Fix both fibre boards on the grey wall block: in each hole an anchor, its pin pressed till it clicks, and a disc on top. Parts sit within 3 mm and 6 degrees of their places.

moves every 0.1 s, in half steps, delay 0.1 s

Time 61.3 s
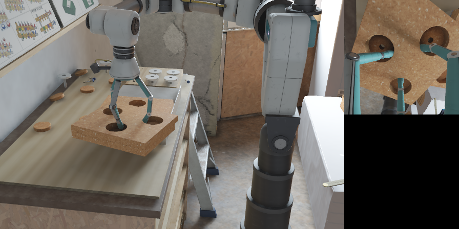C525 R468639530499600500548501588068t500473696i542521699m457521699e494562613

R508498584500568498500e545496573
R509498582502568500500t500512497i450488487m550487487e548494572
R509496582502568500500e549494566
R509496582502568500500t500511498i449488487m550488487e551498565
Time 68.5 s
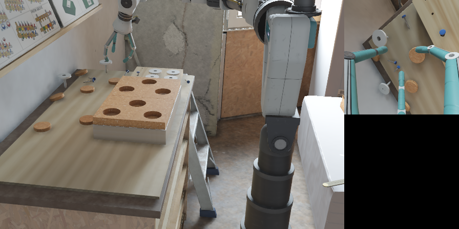C525 R440643698474592530527537411074t500456700i537522700m462522700e547567661

R441514608559454511500
R450522587547464508500
R464528560534476505500
R481522531518488504500
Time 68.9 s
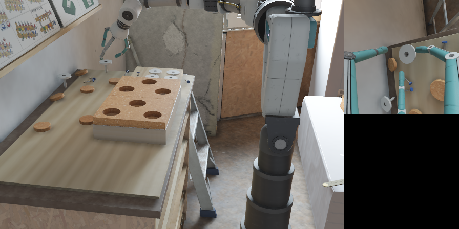C525 R427646720456575549547566441074t500456700i537522700m462522700e544571659

R492510508
hold
hold
hold
hold
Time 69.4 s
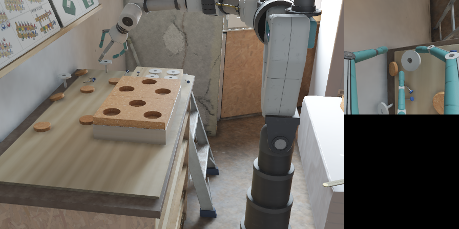C525 R425648723454572551548569446074t500456700i537522700m462522700e542573658

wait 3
R500506498
R498518500
R494526501
R494526501
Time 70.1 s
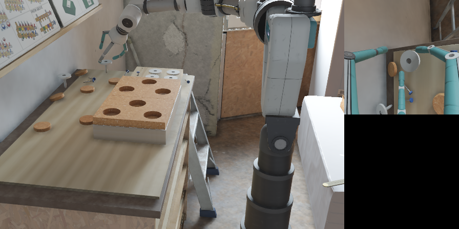C525 R425650724454572552548569446074t500456700i537522700m462522700e542574658

R496516499
hold
R503498497
Rt500503500i498498500m503499500
Rt500505500i496497500m505497500
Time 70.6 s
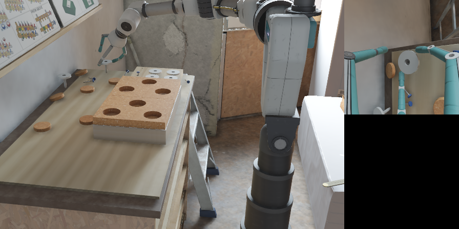C525 R424654725454572551548569446074t500456700i537522700m462522700e539576657

Rt500505500i496497500
Rt500505500i495497500m505497500
Rt500505500i495497500m504498500
Rt500504499i495497499m506497499
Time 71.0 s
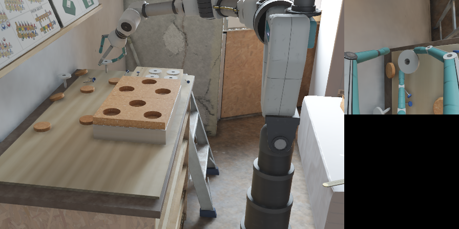C525 R424654725454572551548569446064t500462700i533519700m467519700e539576657

Rt500504499i493497498m508496498
Rt500502499
hold
hold
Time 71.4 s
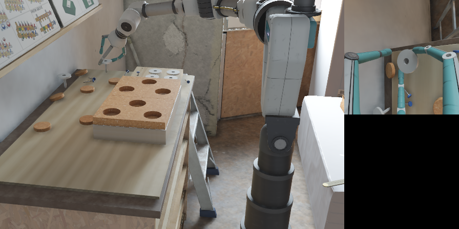C525 R424654725454572551548569446057t500467699i532516699m468517699e539576657

R512470482500494498500
R524448466497484493500
R547436437495466485500
R567442410490452479500
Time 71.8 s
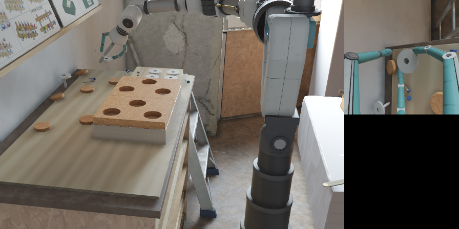C525 R425650722453573550551569448057t500467699i532516699m468516699e543574658

R579450393489440477500
R584454388488436479500
R585454386489432485500
R585458386488430489500
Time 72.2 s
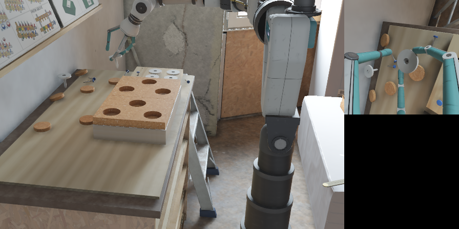C525 R439641702450582527576557468057t500467698i532516699m468516699e561570664

R585460384489430494500
R585464384490430498500
R585470384489430502500
R585474384488428508500
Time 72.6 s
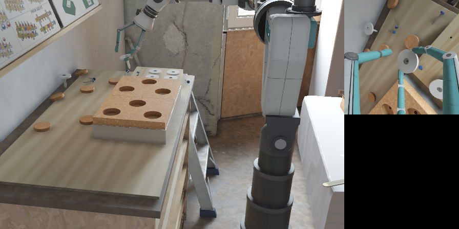C525 R453635680447585500585553499057t500467698i532516699m468516699e578569666

R583478383489430512500
R583480383490430518500
R583482383491432523500
R582484389490436526500e574502488
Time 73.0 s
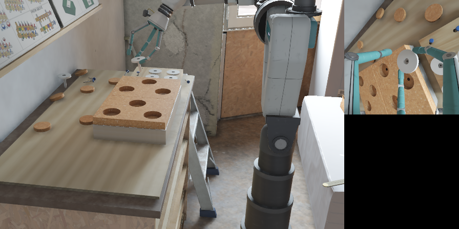C525 R465631661446581476576559527057t500467698i532516699m468516699e593568665

R567500410491450523500e556508490
R547516437492466517500
R524518464496480509500
hold
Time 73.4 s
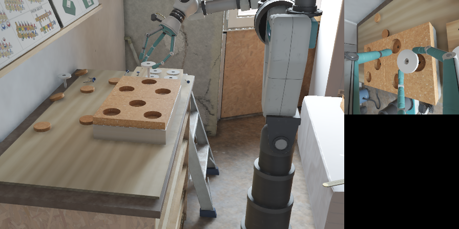C525 R478631642447571454554570546057t500467698i532516699m468516699e605568663

hold
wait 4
R500498498
hold
hold
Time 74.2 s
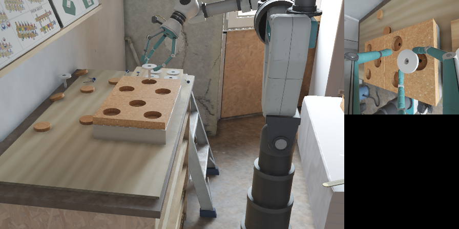C525 R479632641447570453552571547057t500467698i532516699m468516699e605568663

hold
R499520494
R498544491
R500560492
